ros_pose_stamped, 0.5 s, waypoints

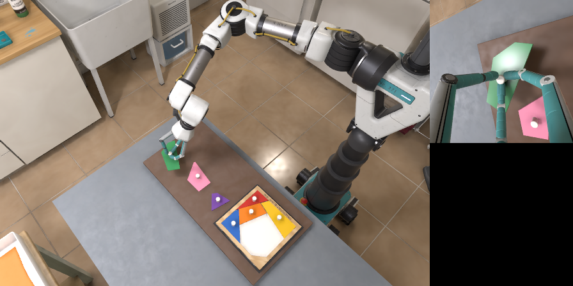R 568 -510 101, 34 -23 -91, -64 66 -40, 11, tips 0 -12 199, 9 5 199, -11 6 199. Base. Camera 881 90 1233, -36 -38 -85, -73 69 0
pose: {position: {x: 0.5684, y: -0.5101, z: 0.1005}, orientation: {x: -0.376, y: 0.902, z: -0.175, w: 0.116}}
gripper: {position: 0.0106}
thumb: {thumb_x: 0.0000, thumb_y: -0.0121, thumb_z: 0.1986}
index: {index_x: 0.0092, index_y: 0.0054, index_z: 0.1994}
middle: {middle_x: -0.0107, middle_y: 0.0061, middle_z: 0.1993}
base: {forward: 0.0000, left: 0.0000, turn_left: 0.000}

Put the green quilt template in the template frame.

pose: {position: {x: 0.5578, y: -0.3457, z: 0.1009}, orientation: {x: -0.637, y: 0.739, z: -0.147, w: 0.165}}
gripper: {position: 0.0000}
thumb: {thumb_x: 0.0000, thumb_y: -0.0032, thumb_z: 0.1957}
index: {index_x: -0.0044, index_y: -0.0026, index_z: 0.1935}
middle: {middle_x: 0.0033, middle_y: -0.0012, middle_z: 0.1941}
base: {forward: 0.0000, left: 0.0002, turn_left: 0.000}
